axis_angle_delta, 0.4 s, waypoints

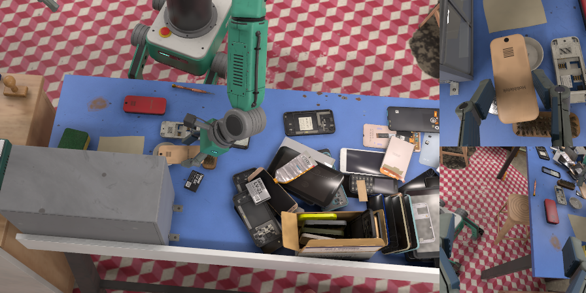R 420 -124 956, -14 84 -53, 97 23 11, 116. L 663 321 822, 26 -59 -77, -92 -40 0, 49. Camera 1159 642 2139, -37 -18 -91, -40 92 -1

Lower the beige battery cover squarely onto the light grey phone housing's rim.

right position: 0.0 0.0 0.0
left position: -0.4 -0.9 -0.1; rotation: -0.08 0.00 -1.00 5.1; gripper: 3.7
